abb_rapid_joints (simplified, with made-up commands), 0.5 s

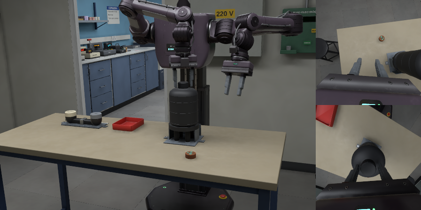R joints 119 -10 -107 82 -72 31 151, 425 120 248, 0 0 -100, -52 86 0, 55. L joints 127 83 -121 121 -71 -3 -67, 472 338 232, 39 -10 -91, -24 -97 0, 40. Torso joints 734. Base. Camera 1794 584 501, -90 -38 -23, -38 92 -3
T_ROB_R: MoveAbsJ [118.6,-9.6,-107.2,82.0,-72.0,30.7,150.9], v10, fine, tool0;
T_ROB_R: g_MoveTo 55.3;
T_ROB_L: MoveAbsJ [126.8,83.0,-120.7,121.0,-70.9,-3.1,-66.5], v10, fine, tool0;
T_ROB_L: g_MoveTo 40.4;
Set_torso [733.7];
Set_base [0.0,0.0,0.0];

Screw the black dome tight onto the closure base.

T_ROB_R: MoveAbsJ [127.4,-11.3,-116.0,85.7,-57.9,38.7,99.6], v80, fine, tool0;
T_ROB_L: MoveAbsJ [127.0,83.0,-120.6,121.0,-71.1,-3.0,-66.5], v10, fine, tool0;
Set_torso [732.1];
Set_base [0.0,-0.1,0.0];
